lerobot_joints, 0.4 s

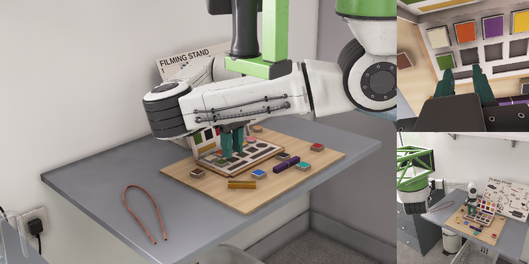R joints -42 77 93 101 -77 -90 -62, 770 -83 56, 0 0 -100, 4 -100 0, 31. Torso joints 374. Base. Camera -84 725 609, 72 -58 -39, -65 -76 -5
{"j1.pos": -41.9, "j2.pos": 77.0, "j3.pos": 92.5, "j4.pos": 100.6, "j5.pos": -76.5, "j6.pos": -89.8, "j7.pos": -61.6, "grip.pos": 33, "t1.pos": 374.1, "forward.pos": 0.0, "left.pos": 0.0, "turn_left.pos": 0.0}

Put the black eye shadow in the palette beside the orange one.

{"j1.pos": -31.3, "j2.pos": 75.7, "j3.pos": 91.8, "j4.pos": 104.9, "j5.pos": -75.8, "j6.pos": -91.6, "j7.pos": -77.0, "grip.pos": 44, "t1.pos": 374.4, "forward.pos": -0.1, "left.pos": 0.0, "turn_left.pos": 0.0}
